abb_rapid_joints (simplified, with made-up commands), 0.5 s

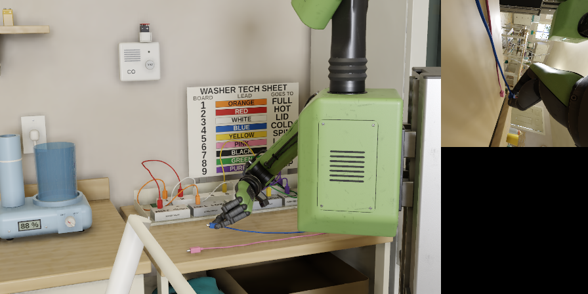R joints -45 92 83 71 -20, 381 -394 54, 74 48 -48, -50 86 8, 2, tips 15 34 125, 16 58 126, 6 44 66, -10 42 59. Torso joints 669. Base. Camera 26 1054 542, 23 -96 -19, -97 -23 -1
MoveAbsJ [-45.4,92.2,82.9,70.9,-19.9], v10, fine, tool0;
g_MoveTo 2.1;
Set_thumb [15.2,34.0,124.5];
Set_index [16.1,58.1,126.1];
Set_middle [6.4,44.1,65.7];
Set_ring [-9.9,42.3,58.6];
Set_torso [668.5];
Set_base [0.0,0.0,0.0];

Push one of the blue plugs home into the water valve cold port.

MoveAbsJ [-30.5,83.4,81.9,64.5,2.5], v150, fine, tool0;
g_MoveTo 0.0;
Set_thumb [15.9,39.4,123.2];
Set_index [16.9,52.3,124.5];
Set_middle [6.5,44.1,66.7];
Set_ring [-9.8,42.4,59.1];
